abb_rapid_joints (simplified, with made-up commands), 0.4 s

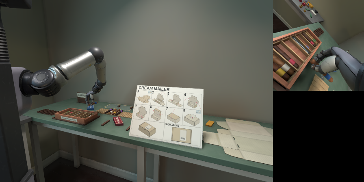R joints 141 46 0 94 3 -42 -92, 471 -269 94, -7 5 -100, 50 87 0, 12, tips 13 27 105, 20 50 106, 5 51 105, -9 35 49. Torso joints 793. Base. Camera -616 -473 411, 97 -14 -20, -14 -99 1
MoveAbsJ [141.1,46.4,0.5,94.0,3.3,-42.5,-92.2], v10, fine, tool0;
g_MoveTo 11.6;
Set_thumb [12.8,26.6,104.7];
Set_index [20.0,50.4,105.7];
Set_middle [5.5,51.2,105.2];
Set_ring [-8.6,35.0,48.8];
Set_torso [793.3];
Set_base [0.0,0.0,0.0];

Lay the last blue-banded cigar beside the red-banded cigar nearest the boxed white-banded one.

MoveAbsJ [153.6,47.4,-9.5,114.9,2.7,-35.9,-89.3], v300, fine, tool0;
g_MoveTo 0.0;
Set_thumb [13.7,34.5,102.5];
Set_index [19.1,45.4,104.2];
Set_middle [5.2,47.5,103.7];
Set_ring [-8.6,35.0,48.7];
Set_base [-0.1,-0.2,0.0];
